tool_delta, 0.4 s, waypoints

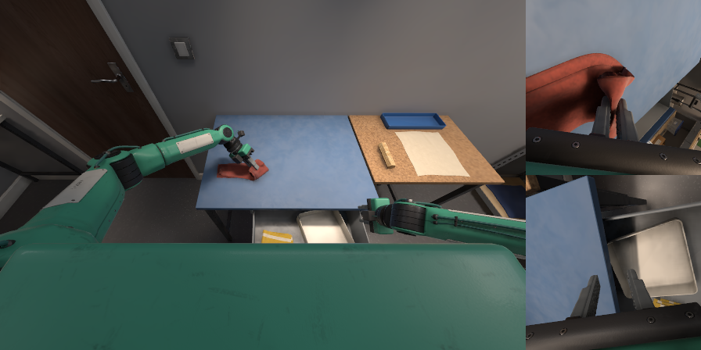R 380 643 234, -1 92 39, 1 39 -92, 39. L -37 673 472, 62 74 -27, 68 -67 -30, 9. Base. Head 0 57. Camera 907, 0 84 54, 100 0 0

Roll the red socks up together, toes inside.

R500500500 L500480498482508493524 B500500500
